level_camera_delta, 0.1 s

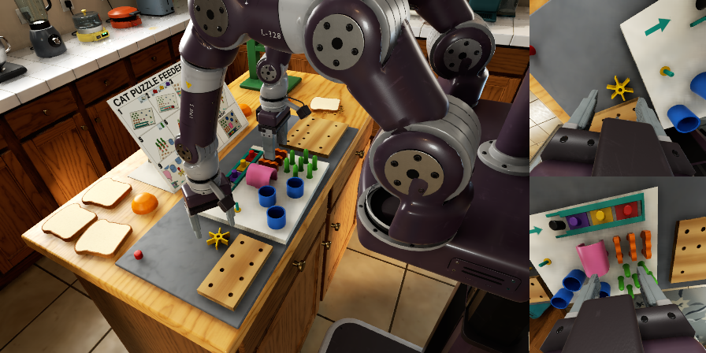R 0 523 765, 0 100 0, 44 0 90, 67. L -149 569 532, 0 100 0, 90 1 43, 69. Base. Camera 640, -4 63 77, 100 6 0

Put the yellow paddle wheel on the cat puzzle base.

R544494537500500499500 L501512504501498501500 B500500500
